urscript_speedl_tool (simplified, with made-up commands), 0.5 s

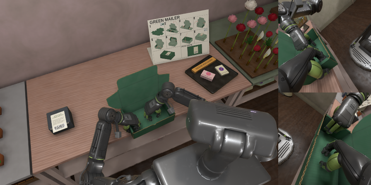R 30 965 547, 15 99 4, -96 16 -22, 25, tips 15 28 124, 24 69 126, 6 66 125, -10 40 66, -22 39 59. L -92 953 465, -2 100 -2, -93 -3 -36, 19, tips 16 -28 124, 23 -63 124, 6 -62 124, -11 -48 62, -21 -42 51. Base. Camera 1806, -5 80 60, 100 6 0

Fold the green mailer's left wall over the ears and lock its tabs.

right: speedl(in_tool([-0.001, 0.000, 0.000, 0.00, 0.00, 0.00]), a=5)
right: rq_move(176)
right: set_thumb([0.000, 0.000, 0.000])
right: set_index([0.000, -0.009, 0.000])
right: set_middle([0.000, 0.000, 0.000])
right: set_ring([0.000, 0.000, 0.000])
right: set_little([0.000, 0.000, 0.000])
left: speedl(in_tool([0.001, 0.003, -0.014, 0.00, 0.00, 0.00]), a=5)
left: rq_move(251)
left: set_thumb([0.000, 0.000, 0.000])
left: set_index([0.000, 0.000, 0.000])
left: set_middle([0.000, 0.000, 0.000])
left: set_ring([0.000, 0.000, 0.000])
left: set_little([0.000, 0.000, 0.000])
set_base([0.000, 0.000, 0.000])
